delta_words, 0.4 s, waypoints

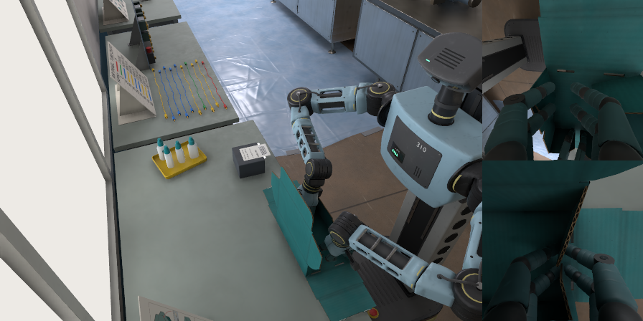R 146 1019 787, -25 96 -8, -31 -1 95, 0, tips 19 -9 129, 19 6 128, -19 9 128, -19 -7 128. L 246 983 612, 8 95 30, -94 17 -29, 21, tips 19 19 131, 19 -19 131, -19 -19 131, -19 19 131. Base. Camera 1820, -4 68 73, 100 6 0

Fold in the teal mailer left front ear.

R right 1 down 7 tipaway 0t500503499i500494498m500494498r500505498 L down 1 near 1 open 1t500499499i500499499m500499500r500500500 B500500500
